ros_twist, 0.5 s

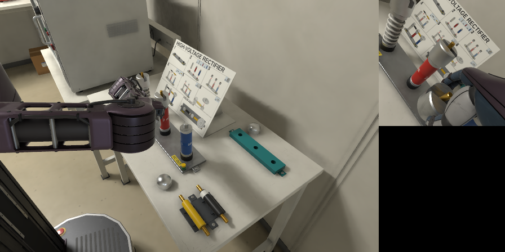R 457 89 156, 0 0 -100, 87 49 0, 48, tips 13 11 105, 20 72 105, 5 71 105, -8 35 48, -18 34 43. Base. Camera 364 -581 701, 25 71 -66, 94 -33 -1

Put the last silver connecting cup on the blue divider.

twist: {linear: {x: 0.130, y: -0.103, z: 0.112}, angular: {x: 0.00, y: 0.00, z: -0.37}}
gripper: {position: 0.032}
thumb: {thumb_x: 0.000, thumb_y: 0.000, thumb_z: 0.000}
index: {index_x: 0.000, index_y: 0.000, index_z: 0.000}
middle: {middle_x: 0.000, middle_y: 0.000, middle_z: 0.000}
ring: {ring_x: 0.000, ring_y: 0.000, ring_z: 0.000}
little: {little_x: 0.000, little_y: 0.000, little_z: 0.000}
cmd_vel: {linear: {x: 0.000, y: 0.000}, angular: {z: 0.000}}
